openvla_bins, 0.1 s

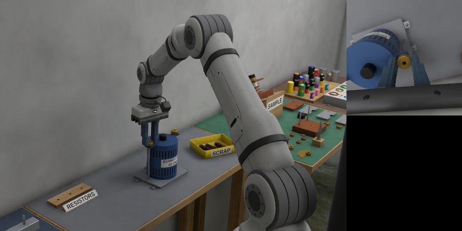R -75 79 1558, -4 93 37, -78 20 -59, 24. Camera 1603, 4 -93 -37

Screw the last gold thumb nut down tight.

128 128 128 128 128 128 36
